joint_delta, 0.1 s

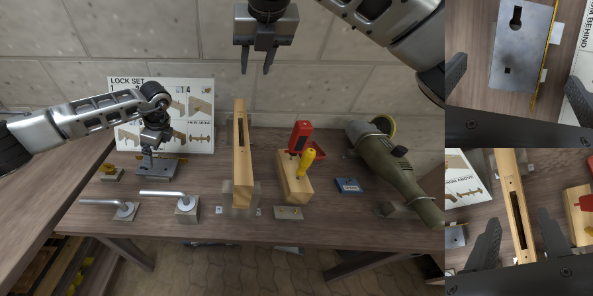R joints 99 17 -70 80 -107 103 59, 547 -60 1201, 41 -1 -91, -1 -100 0, 41. L joints 76 36 -82 83 -113 97 131, 514 236 940, 4 26 -97, 100 -9 1, 110. Torso joints 465. Base. Head 2 44. Camera 122 3 1342, 72 2 -69, 3 -100 0

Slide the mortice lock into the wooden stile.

R500501500501500500500500 L486495497479496490512500 B500500500
